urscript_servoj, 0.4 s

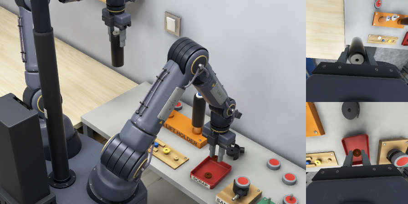R joints -13 40 -26 105 -6 36 -2, 456 -251 78, 0 0 -100, -1 -100 0, 26. L joints -14 13 -7 86 -19 84 9, 442 245 354, 0 0 -100, -1 -100 0, 50. Torso joints 541. Base. Camera -648 -991 1240, 59 56 -58, 70 -72 1
servoj([-0.2342, 0.6921, -0.4594, 1.8278, -0.1036, 0.6323, -0.0331]) # right
rq_move(196) # right
servoj([-0.2476, 0.2251, -0.1187, 1.4959, -0.3234, 1.4707, 0.1647]) # left
rq_move(140) # left
set_torso([0.541])
set_base([0.000, 0.000, 0.0000])

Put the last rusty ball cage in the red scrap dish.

servoj([-0.1915, 0.7705, -0.4385, 1.8306, -0.0918, 0.5460, -0.0410]) # right
rq_move(255) # right
servoj([-0.2480, 0.2252, -0.1185, 1.4937, -0.3234, 1.4729, 0.1646]) # left
rq_move(163) # left
